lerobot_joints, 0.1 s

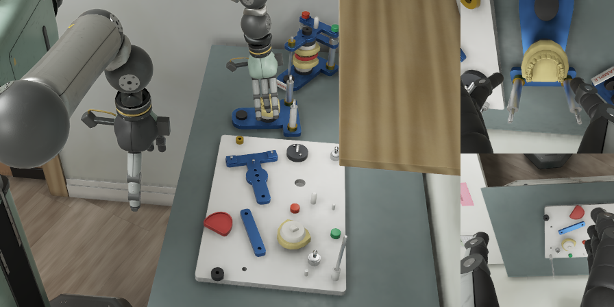R joints 131 37 -104 139 -72 30 103, 351 -133 379, 0 0 -100, 0 100 0, 126, tips 0 -75 145, 23 74 147, 0 74 147, -23 74 147. L joints 73 62 -90 83 -64 -9 20, 566 450 104, 17 1 -99, -3 100 0, 88, tips 0 54 145, 23 -100 131, 0 -52 147, -23 -100 132. Torso joints 896. Base. Camera 585 -939 1223, -6 72 -70, 100 9 0
{"right_j1.pos": 131.3, "right_j2.pos": 36.6, "right_j3.pos": -104.5, "right_j4.pos": 138.7, "right_j5.pos": -71.9, "right_j6.pos": 29.6, "right_j7.pos": 102.7, "right_grip.pos": 100, "right_thumb_x.pos": 0.0, "right_thumb_y.pos": -75.3, "right_thumb_z.pos": 145.1, "right_index_x.pos": 23.0, "right_index_y.pos": 73.6, "right_index_z.pos": 146.7, "right_middle_x.pos": 0.0, "right_middle_y.pos": 73.6, "right_middle_z.pos": 146.7, "right_ring_x.pos": -23.0, "right_ring_y.pos": 73.6, "right_ring_z.pos": 146.7, "left_j1.pos": 73.0, "left_j2.pos": 62.1, "left_j3.pos": -90.4, "left_j4.pos": 82.6, "left_j5.pos": -64.2, "left_j6.pos": -9.5, "left_j7.pos": 20.3, "left_grip.pos": 70, "left_thumb_x.pos": 0.0, "left_thumb_y.pos": 53.6, "left_thumb_z.pos": 144.9, "left_index_x.pos": 23.0, "left_index_y.pos": -100.4, "left_index_z.pos": 131.2, "left_middle_x.pos": 0.0, "left_middle_y.pos": -52.2, "left_middle_z.pos": 146.7, "left_ring_x.pos": -23.0, "left_ring_y.pos": -99.6, "left_ring_z.pos": 131.9, "t1.pos": 895.6, "forward.pos": 0.0, "left.pos": 0.0, "turn_left.pos": 0.0}

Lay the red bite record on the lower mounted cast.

{"right_j1.pos": 131.3, "right_j2.pos": 36.7, "right_j3.pos": -104.5, "right_j4.pos": 138.7, "right_j5.pos": -71.9, "right_j6.pos": 29.6, "right_j7.pos": 102.6, "right_grip.pos": 100, "right_thumb_x.pos": 0.0, "right_thumb_y.pos": -75.3, "right_thumb_z.pos": 145.1, "right_index_x.pos": 23.0, "right_index_y.pos": 73.6, "right_index_z.pos": 146.8, "right_middle_x.pos": 0.0, "right_middle_y.pos": 73.6, "right_middle_z.pos": 146.8, "right_ring_x.pos": -23.0, "right_ring_y.pos": 73.6, "right_ring_z.pos": 146.8, "left_j1.pos": 75.4, "left_j2.pos": 61.9, "left_j3.pos": -89.7, "left_j4.pos": 88.8, "left_j5.pos": -68.5, "left_j6.pos": -9.1, "left_j7.pos": 16.3, "left_grip.pos": 70, "left_thumb_x.pos": 0.0, "left_thumb_y.pos": 53.7, "left_thumb_z.pos": 144.9, "left_index_x.pos": 23.0, "left_index_y.pos": -103.4, "left_index_z.pos": 128.2, "left_middle_x.pos": 0.0, "left_middle_y.pos": -52.7, "left_middle_z.pos": 146.7, "left_ring_x.pos": -23.0, "left_ring_y.pos": -102.8, "left_ring_z.pos": 128.6, "t1.pos": 895.6, "forward.pos": 0.0, "left.pos": 0.1, "turn_left.pos": 0.0}
